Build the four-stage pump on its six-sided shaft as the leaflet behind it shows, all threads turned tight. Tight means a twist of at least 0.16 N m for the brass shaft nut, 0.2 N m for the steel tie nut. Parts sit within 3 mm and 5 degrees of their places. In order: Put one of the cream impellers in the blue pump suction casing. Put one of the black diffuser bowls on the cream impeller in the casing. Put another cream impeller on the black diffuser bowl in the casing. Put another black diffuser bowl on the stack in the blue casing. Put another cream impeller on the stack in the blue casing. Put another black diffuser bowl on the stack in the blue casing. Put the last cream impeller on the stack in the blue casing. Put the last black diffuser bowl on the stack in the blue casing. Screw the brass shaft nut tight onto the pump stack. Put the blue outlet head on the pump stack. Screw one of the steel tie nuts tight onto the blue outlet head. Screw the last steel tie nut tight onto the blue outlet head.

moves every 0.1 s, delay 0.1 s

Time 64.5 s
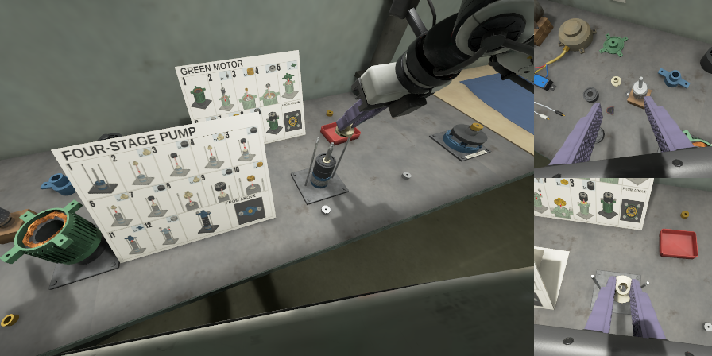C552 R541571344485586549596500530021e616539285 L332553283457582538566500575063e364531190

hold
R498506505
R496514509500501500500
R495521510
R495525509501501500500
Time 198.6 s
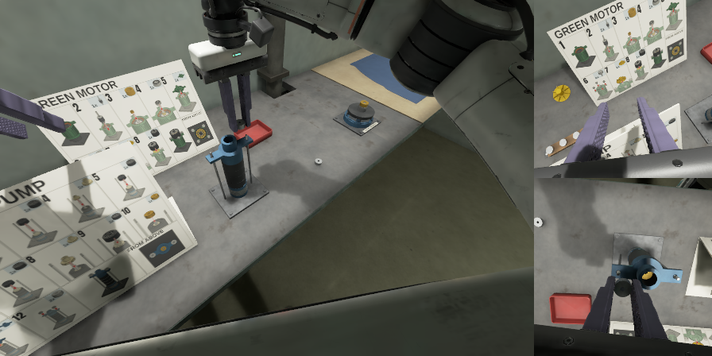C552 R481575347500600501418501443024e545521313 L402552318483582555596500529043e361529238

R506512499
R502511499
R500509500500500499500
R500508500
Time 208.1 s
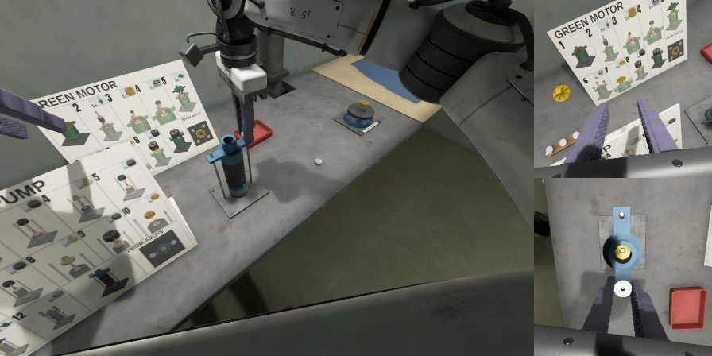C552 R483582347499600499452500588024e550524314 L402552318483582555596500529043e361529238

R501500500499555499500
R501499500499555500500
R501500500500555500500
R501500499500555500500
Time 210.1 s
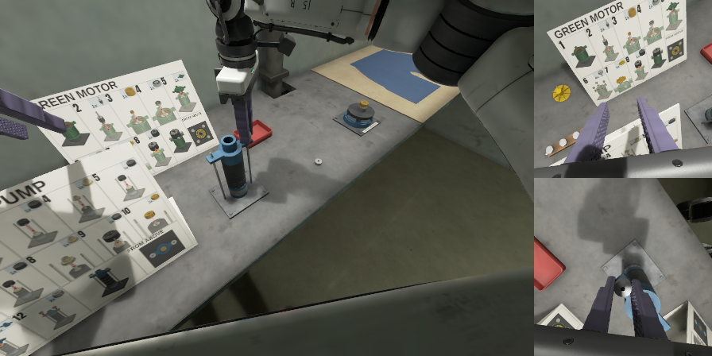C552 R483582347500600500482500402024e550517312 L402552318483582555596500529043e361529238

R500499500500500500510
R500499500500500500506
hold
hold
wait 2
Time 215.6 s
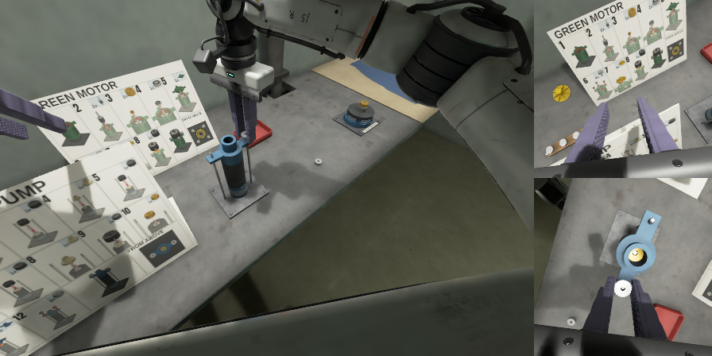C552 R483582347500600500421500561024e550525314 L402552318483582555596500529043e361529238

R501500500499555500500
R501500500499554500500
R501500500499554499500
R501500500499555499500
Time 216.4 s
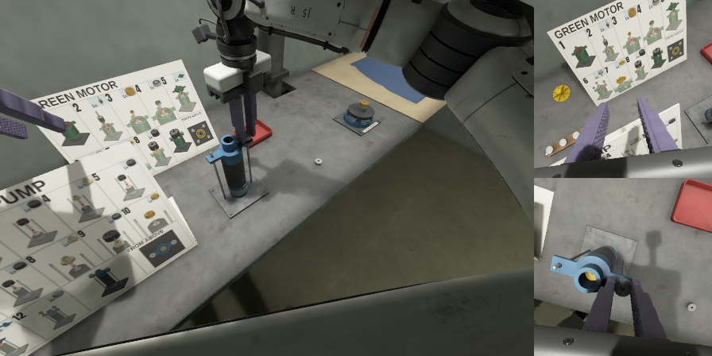C552 R483582347499600500568500573024e550522314 L402552318483582555596500529043e361529238

R500500499499555500500
R500500499499555500500
R500500499499555500500
R500500499499554500500
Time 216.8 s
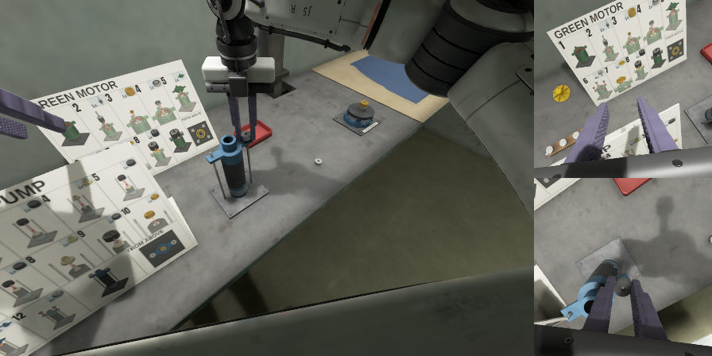C552 R483582347499600500599501488024e550521313 L402552318483582555596500529043e361529238

R500500499499554500500
R500500499499555500500
R500500499499555500500
R500500499499555500500
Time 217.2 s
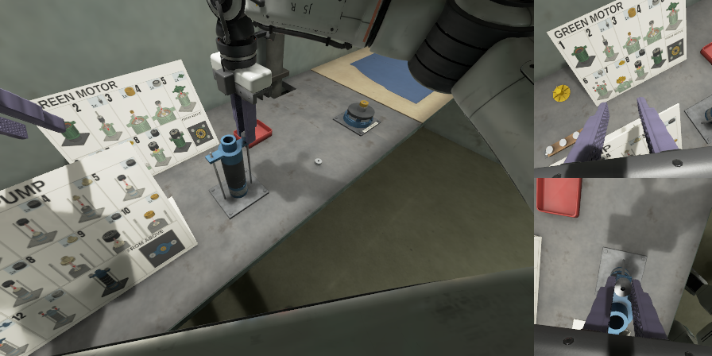C552 R483582347499600500566501425024e550520313 L402552318483582555596500529043e361529238

R500500499499555500500
R500500500499551500500
R500500500499531500500e497494499
R500500500499511500500
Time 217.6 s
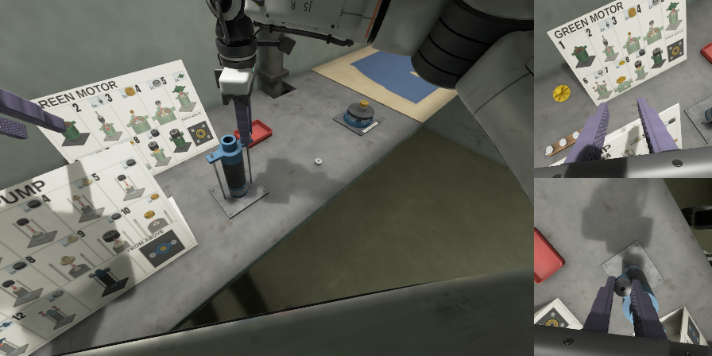C552 R483582347500600501486501401024e550518313 L402552318483582555596500529043e361529238

hold
hold
R500500500500500500510
R500500500500500500506
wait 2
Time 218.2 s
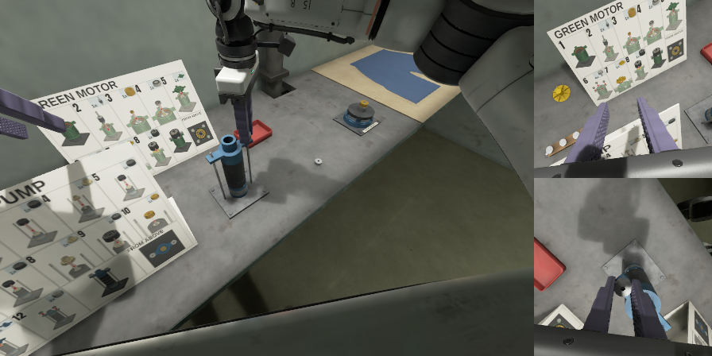C552 R483582347500600500482500402024e550517312 L402552318483582555596500529043e361529238

hold
hold
R500500500499496500500
R500500500500477500500
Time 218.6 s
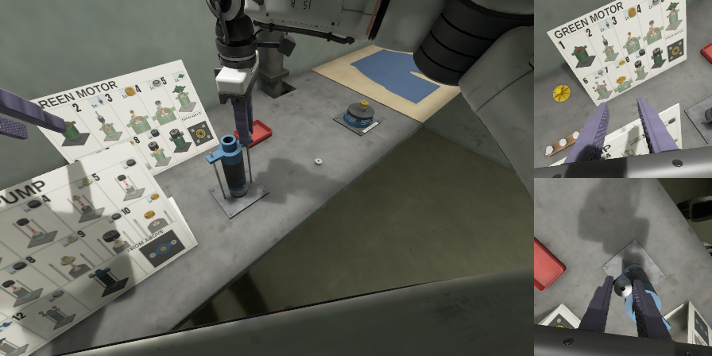C552 R483582347500600500482500402030e550517312 L402552318483582555596500529043e361529238

R500500500500456500500
R500500500500447500500
R500500500501445500500
R500500500501445500500
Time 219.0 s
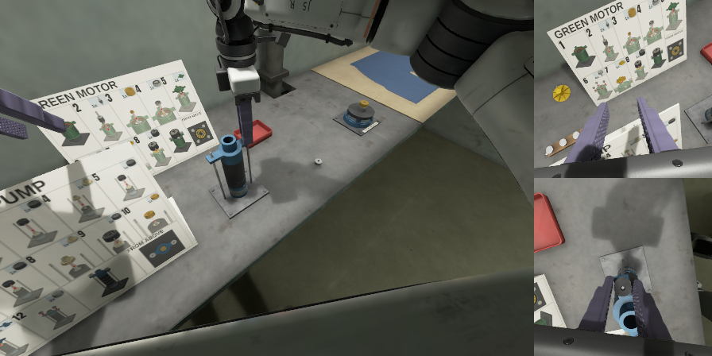C552 R483582347500600500526500403030e550519313 L402552318483582555596500529043e361529238

R500500500500446500500
R500500500500446500500
R500500500500445500500
R500500500500445500500
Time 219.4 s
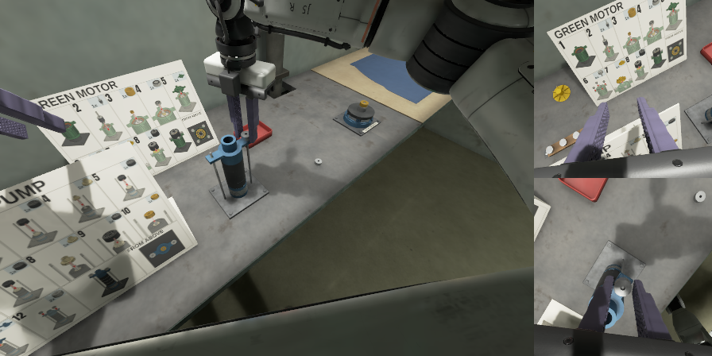C552 R483582347500600500589500454030e550520313 L402552318483582555596500529043e361529238

R500500500501445501500
R500500500501445501500
R500500500500445500500
R499500500500445500500
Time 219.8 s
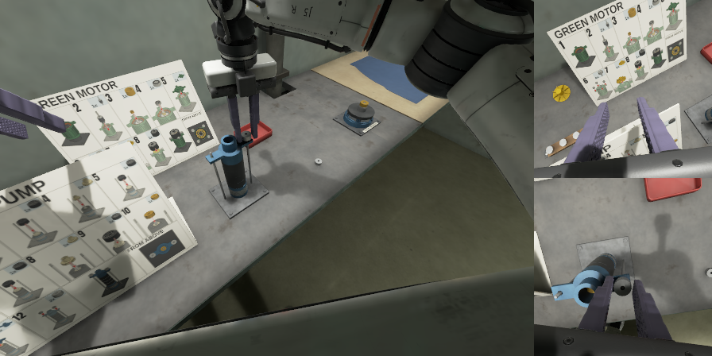C552 R483582347499600500589501545030e551522313 L402552318483582555596500529043e361529238

R500500500500445500500
R501500500500445500500
R500500500500446500500
R499500500500446500500
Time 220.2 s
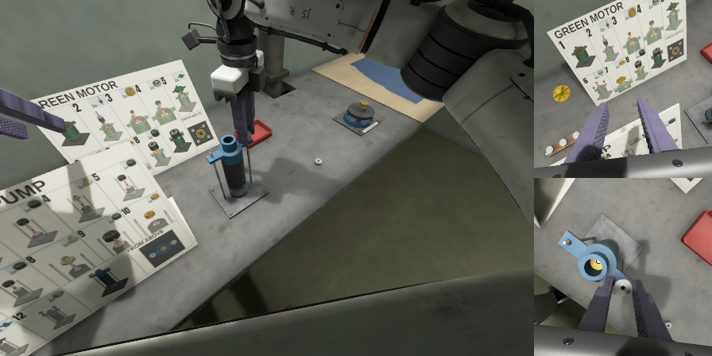C552 R483582347500600500527501596030e550523314 L402552318483582555596500529043e361529238

R500500500500445501500
R500500500500445501500
R501500500501445500500
R500501500501445500500
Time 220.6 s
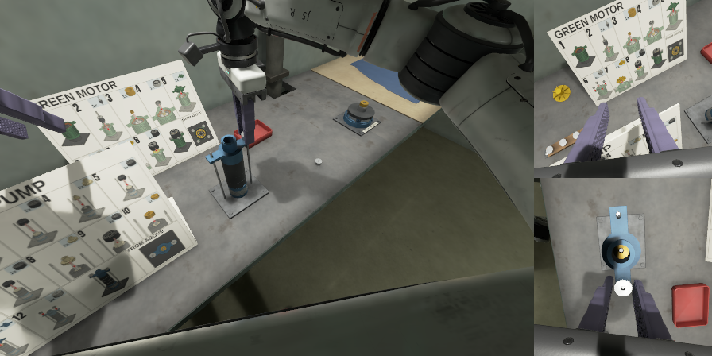C552 R483582347499600499447500585030e550524314 L402552318483582555596500529043e361529238

R500500500500445500500
R500500500500446500500
R500500500500446500500
R500500500501445500500
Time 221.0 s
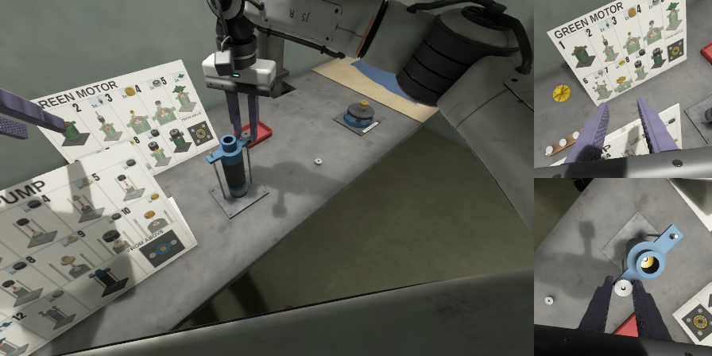C552 R483582347500600499404500528030e550525314 L402552318483582555596500529043e361529238

R500500500501445500500
R500500500500445500500
R500500500500449500500
R500500500500468500500
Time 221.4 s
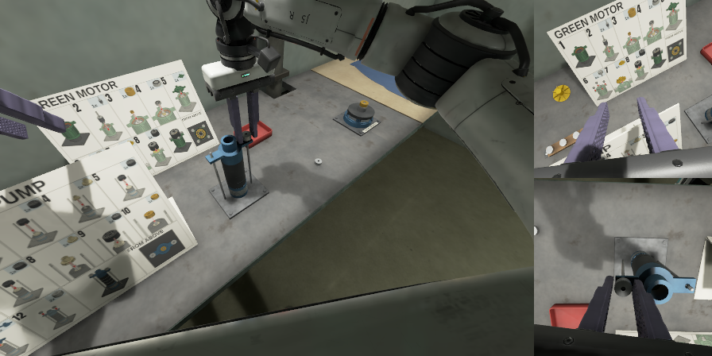C552 R483582347500600500421500439030e550526314 L402552318483582555596500529043e361529238

hold
hold
R500500500500500500470
hold
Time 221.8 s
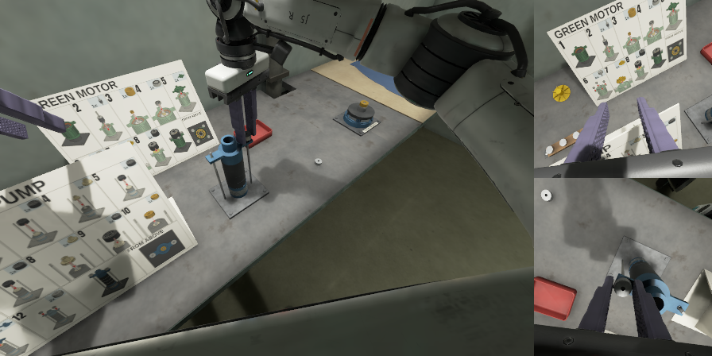C552 R483582347500600500441500419030e550526314 L402552318483582555596500529043e361529238

hold
hold
hold
hold
R500500500500504500500
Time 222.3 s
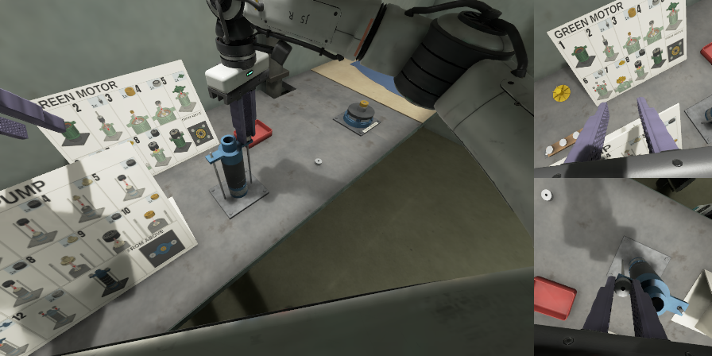C552 R483582347500600500441500419024e550526314 L402552318483582555596500529043e361529238

R500500500500524500500
R500500500500544500500
R500500500500553500500
R500500500500554500500
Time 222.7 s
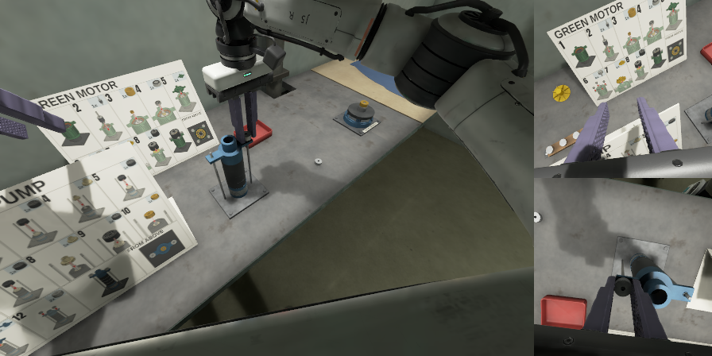C552 R483582347500600500417500444024e550526314 L402552318483582555596500529043e361529238

R500500500499554500500
R500500500499555500500
R500500500499555500500
R500500500500555500500
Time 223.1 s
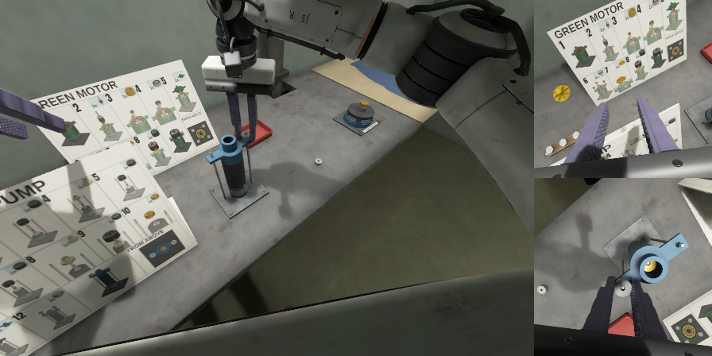C552 R483582347500600500401500513024e550526314 L402552318483582555596500529043e361529238

R500500500499555500500
R501500500499555500500e500496500
R501500500499555499500
R501500500499555499500
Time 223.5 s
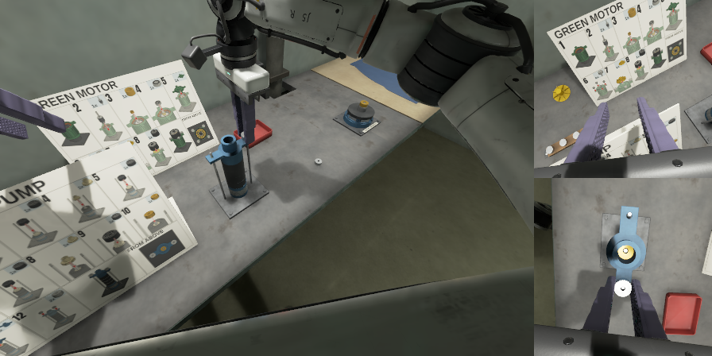C552 R483582347499600500443500582024e550525314 L402552318483582555596500529043e361529238

R501500500500555499500
R501500500500555500500
R501500500499555500500
R501500500499554500500
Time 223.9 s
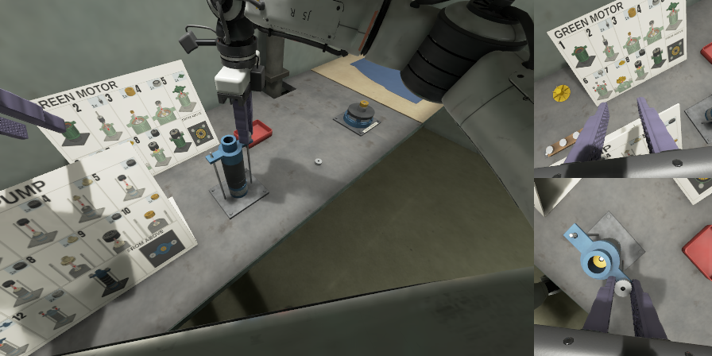C552 R483582347499600500533500595024e551524314 L403552318483582555596500529043e361529238

R501500499499554500500
R501500499499555500500
R500500499499555500500
R500500499499555500500
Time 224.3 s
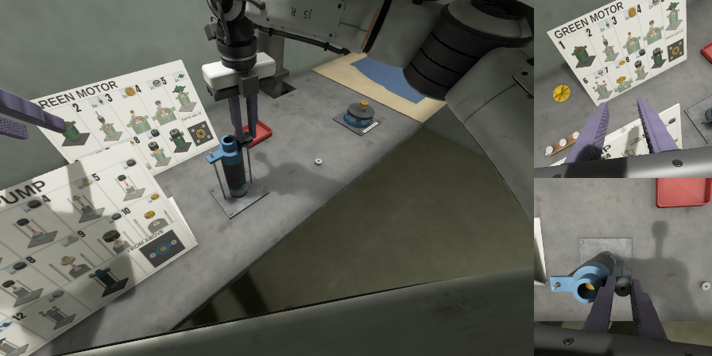C552 R483582347499600501587500549024e551523314 L402552318483582555596500529043e361529238

R500500499499555500500
R500500499499555500500e498494499
R500500499499555500500
R500500499499555500500
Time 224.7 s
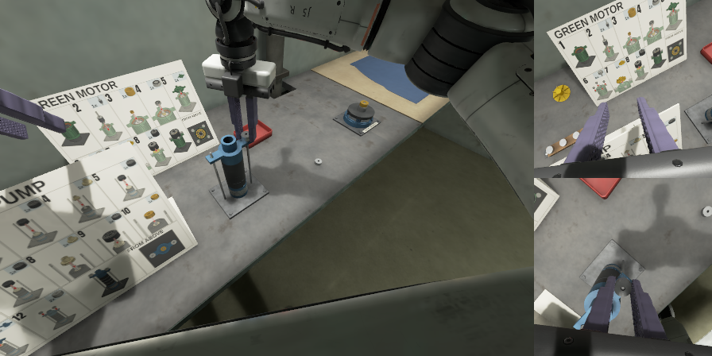C552 R483582347500600501595500468024e550521313 L402552318483582555596500529043e361529238

R500500499499555500500
R500500499499554500500
R500500499499554500500
R500500500499551500500
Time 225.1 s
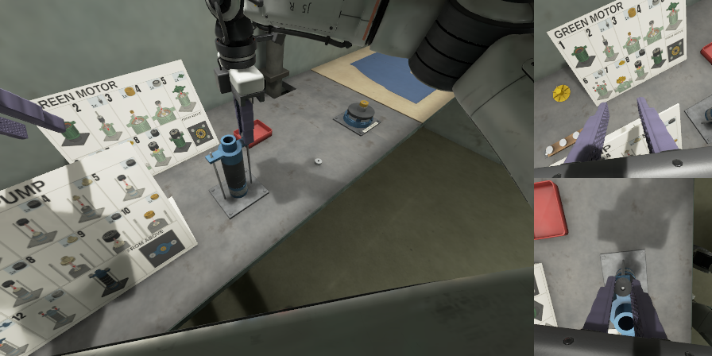C552 R483582347500600501531500405024e550519313 L402552318483582555596500529043e361529238

R500500500499532500500
hold
R500500500500502500500
hold
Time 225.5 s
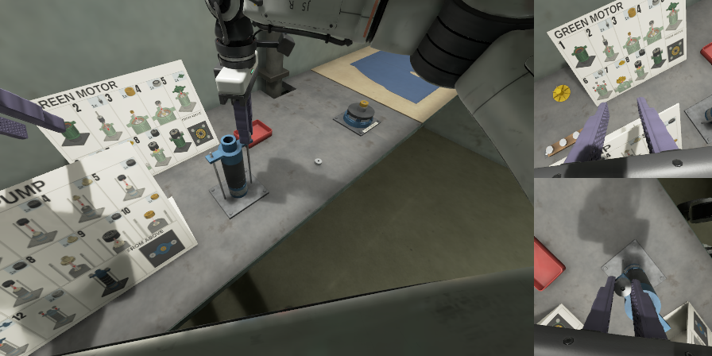C552 R483582347500600500483500402024e550518313 L402552318483582555596500529043e361529238

hold
R500500500500500500510
R500500500500500500506
hold
hold
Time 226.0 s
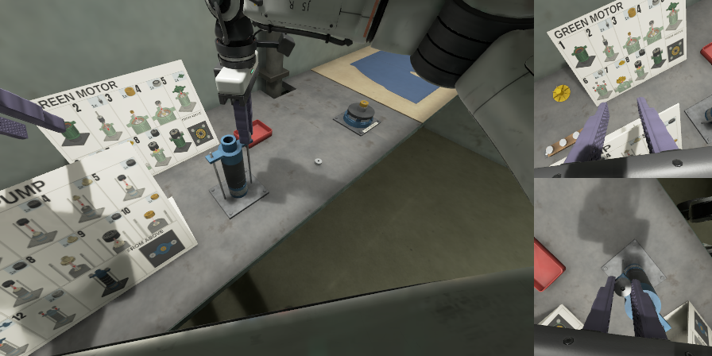C552 R483582347500600500482500402029e550518313 L402552318483582555596500529043e361529238

R500500500500496500500
R500500500500478500500
R500500500500458500500
R500500500500449500500
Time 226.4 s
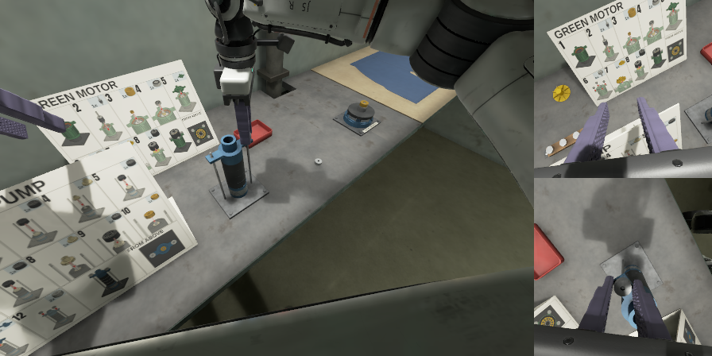C552 R483582347500600500496500400030e550518313 L402552318483582555596500529043e361529238

R500500500500448501500
R500500500500448501500
R500500500500447500500
R499500500501447500500
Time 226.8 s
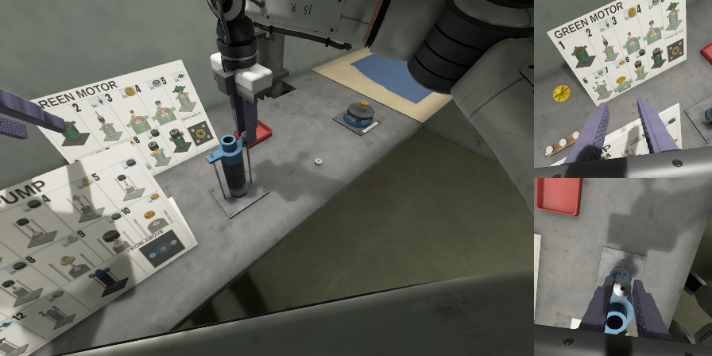C552 R483582347499600500575500433030e550520313 L402552318483582555596500529043e361529238

R500500500501448500500
R501500500500448500500
R500500500500448500500
R499500500500448500500
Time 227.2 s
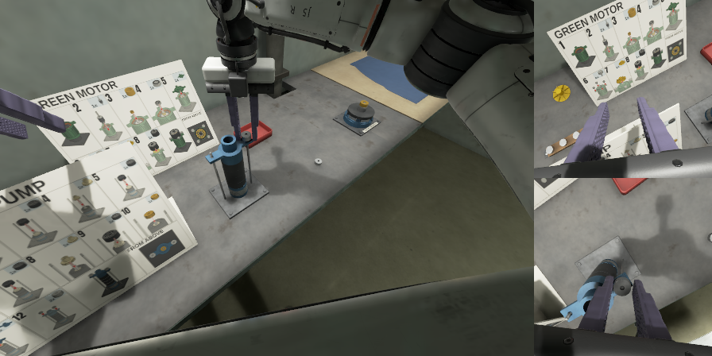C552 R483582347500600500600500497030e550522313 L402552318483582555596500529043e361529238

R499500500500447500500
R500500500500447501500
R501500500501448501500
R501500500501448500500
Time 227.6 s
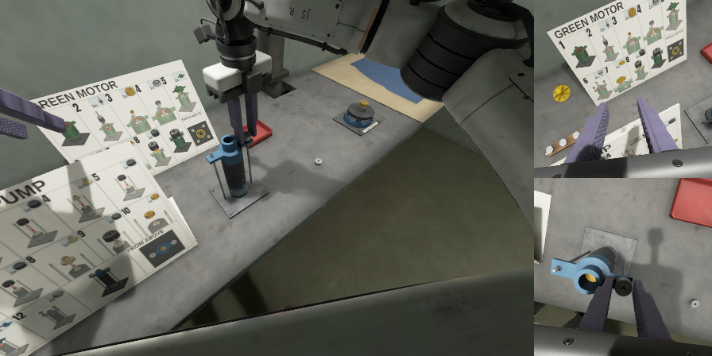C552 R483582347500600499572501570030e550523314 L402552318483582555596500529043e361529238

R499500500500448500500
R499500500500448500500
R500500500500447500500
R501500500500447500500
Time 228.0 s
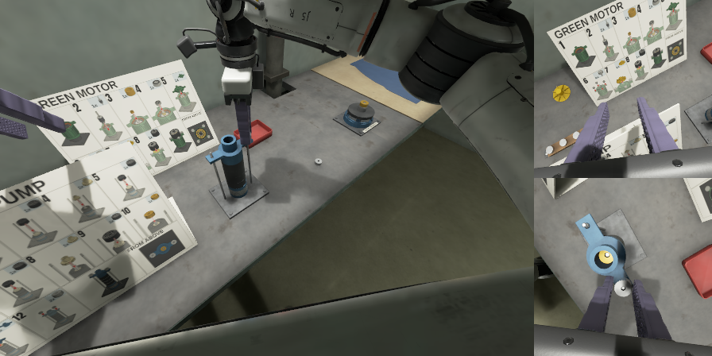C552 R483582347500600500491500600030e550524314 L402552318483582555596500529043e361529238

R500500500500448500500
R500500500500448500500
R500500500500451500500
R500501500500470500500
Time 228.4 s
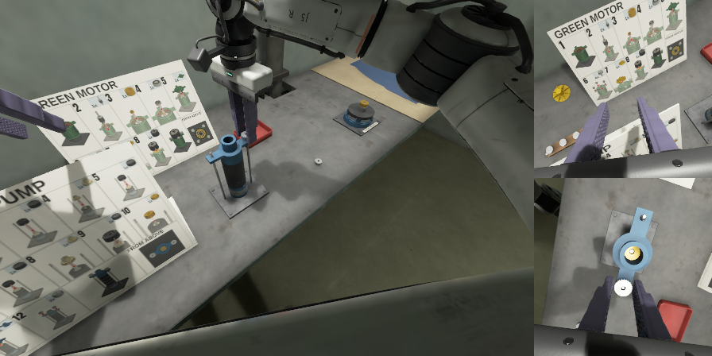C552 R483582347500600499423500563030e550525314 L402552318483582555596500529043e361529238

R500500500500490500500
R500500500
R500500500500500500471
hold
hold
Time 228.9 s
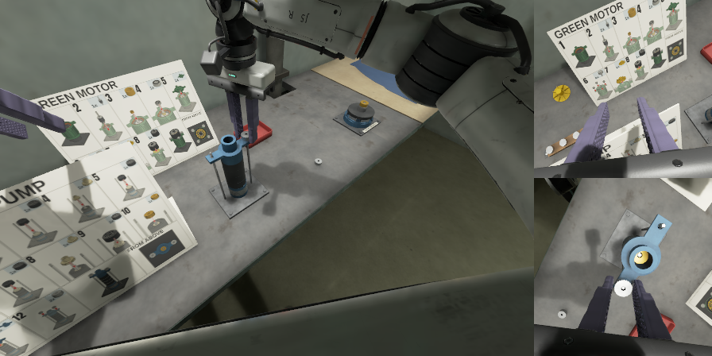C552 R483582347500600499413500549030e550525314 L402552318483582555596500529043e361529238

hold
hold
hold
R500500500500504500500
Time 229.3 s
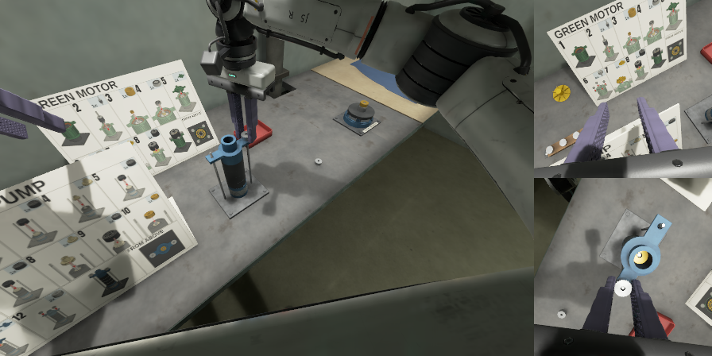C552 R483582347500600499413500549024e550525314 L402552318483582555596500529043e361529238

R500500500500520500500
R500500500500537500500
R500500500500545500500
R500500500500547500500
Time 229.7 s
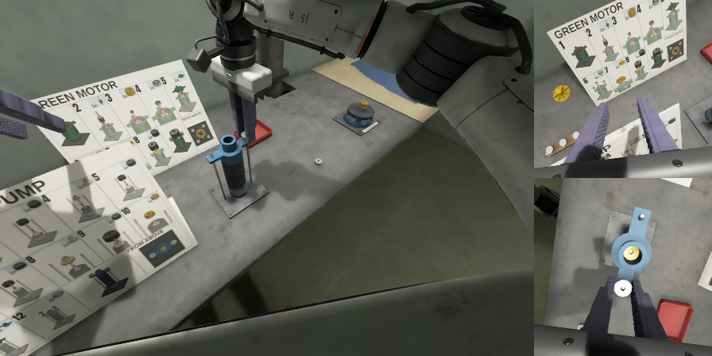C552 R483583347500600500437500578024e550525314 L402552318483582555596500529043e361529238

R500500500500548500500
R500500500500547500500
R500500500499547500500e501495499
R500500500499547500500
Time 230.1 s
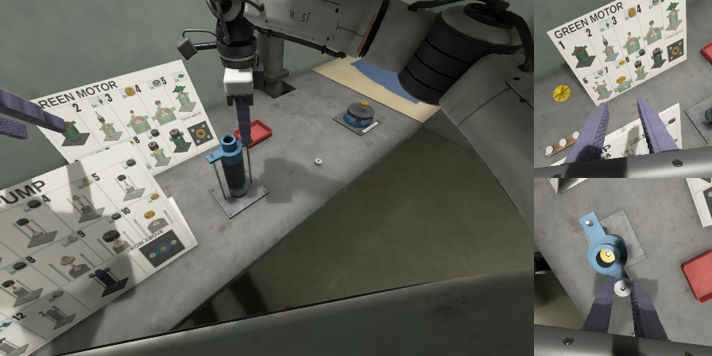C552 R483583347499600500504500600024e550525314 L402552318483582555596500529043e361529238

R500500500500547500500
R500500500500547500500
R500500500499547500500
R500500500499547500500
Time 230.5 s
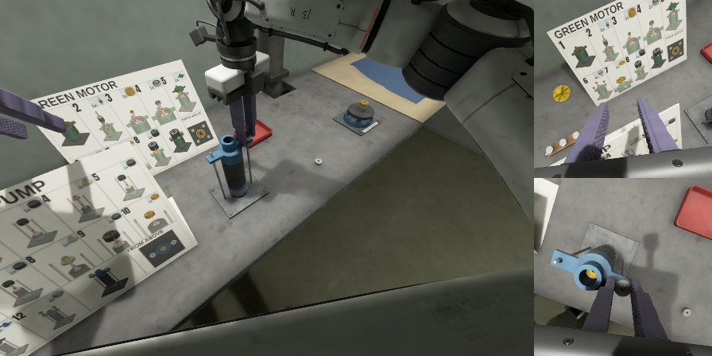C552 R483583347499600500569500573024e550523314 L402552318483582555596500529043e361529238

R500500500499547500500
R500500500500544500500
R500500500500528500500
hold
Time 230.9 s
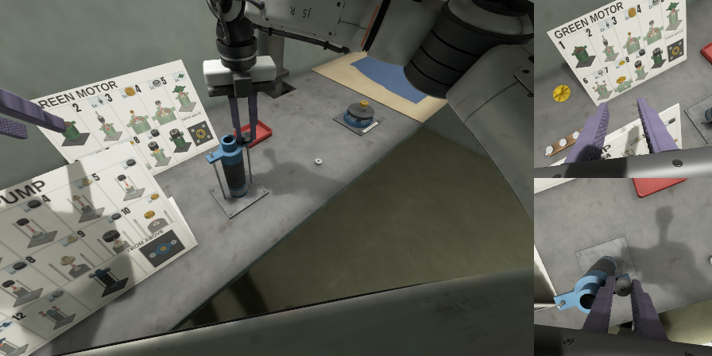C552 R483583347499600500599501516024e550522313 L402552318483582555596500529043e361529238

hold
hold
R500500500500500500510
R500500500500500500506
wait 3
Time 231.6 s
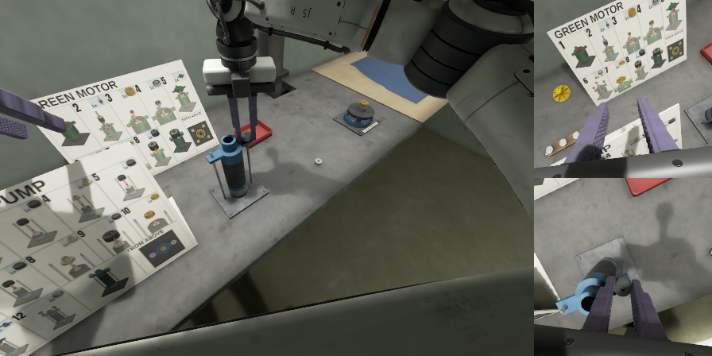C552 R483583347499600500599501512024e550522313 L402552318483582555596500529043e361529238

hold
hold
hold
R500490499
R502480500500500500513
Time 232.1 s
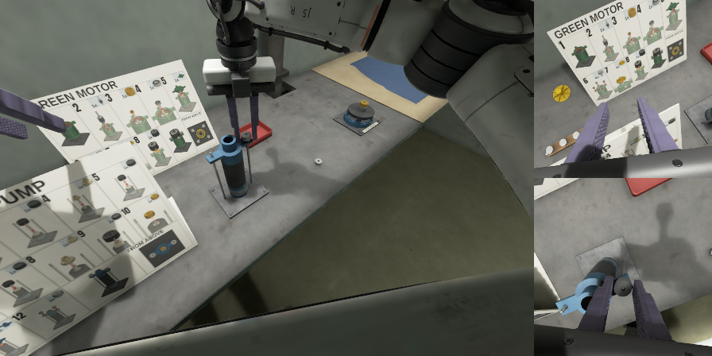C552 R483582347500600500599500512030e550522313 L402552318483582555596500529043e361529238

R508474503500498500500
R516478506500495500500
R528498511500491500500
R537522515500487500500
